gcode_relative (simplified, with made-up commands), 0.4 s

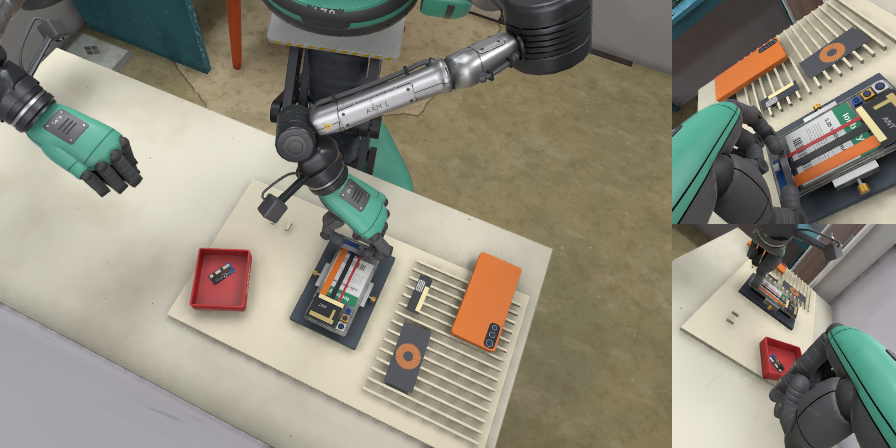R 536 -208 129, 5 19 -98, 27 94 20, 0, tips 21 44 80, 18 47 124, 6 44 74, -10 40 67, -23 39 60. L 548 121 37, 13 -1 -99, -24 -97 -2, 20, tips 17 -22 107, 17 -69 108, 6 -44 69, -10 -41 61, -22 -40 55. Base. Camera 836 132 720, -43 -6 -90, -18 98 2

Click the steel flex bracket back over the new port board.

T2 G91 G1 X0.3 Y-0.1 Z-7.4 A0.0 B0.0 C0.0 S16.6
